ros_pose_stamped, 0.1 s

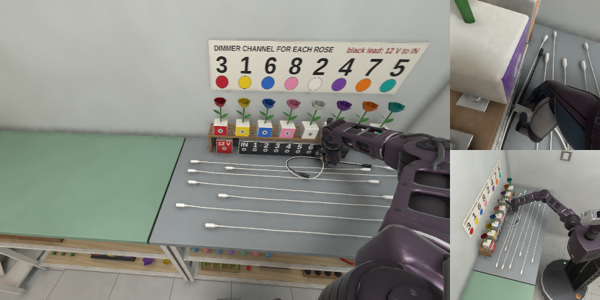R 438 -602 21, 51 8 -86, -58 -70 -41, 1, tips 14 28 90, 16 47 91, 5 38 53, -9 36 47, -19 35 42. Base. Camera 126 -36 543, 67 -29 -68, -39 -92 0
pose: {position: {x: 0.4381, y: -0.6019, z: 0.0207}, orientation: {x: -0.894, y: 0.360, z: -0.231, w: 0.136}}
gripper: {position: 0.0015}
thumb: {thumb_x: 0.0137, thumb_y: 0.0284, thumb_z: 0.0904}
index: {index_x: 0.0156, index_y: 0.0471, index_z: 0.0910}
middle: {middle_x: 0.0053, middle_y: 0.0378, middle_z: 0.0527}
ring: {ring_x: -0.0089, ring_y: 0.0363, ring_z: 0.0469}
little: {little_x: -0.0185, little_y: 0.0354, little_z: 0.0424}
base: {forward: 0.0000, left: 0.0000, turn_left: 0.000}

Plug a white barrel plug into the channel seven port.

pose: {position: {x: 0.4380, y: -0.6026, z: 0.0201}, orientation: {x: -0.894, y: 0.360, z: -0.230, w: 0.136}}
gripper: {position: 0.0004}
thumb: {thumb_x: 0.0172, thumb_y: 0.0410, thumb_z: 0.0843}
index: {index_x: 0.0181, index_y: 0.0356, index_z: 0.0846}
middle: {middle_x: 0.0053, middle_y: 0.0378, middle_z: 0.0526}
ring: {ring_x: -0.0086, ring_y: 0.0361, ring_z: 0.0468}
little: {little_x: -0.0181, little_y: 0.0351, little_z: 0.0427}
base: {forward: -0.0001, left: -0.0001, turn_left: 0.000}
